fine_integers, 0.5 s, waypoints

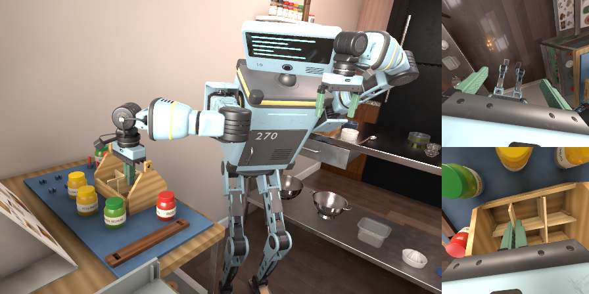R 316 -598 86, 0 0 -100, -84 -54 0, 3. L 405 29 332, 0 0 -100, 0 -100 0, 110. Base. Camera 1183 -574 529, -90 27 -35, 26 96 8
31617,-59828,8628,27556,-14984,16,338,40479,2925,33169,31414,6,-5,11000,0,0,0

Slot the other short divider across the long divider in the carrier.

31535,-59772,6001,27550,-14980,9,38,40475,2921,33167,31415,5,-6,11000,8,-8,-1
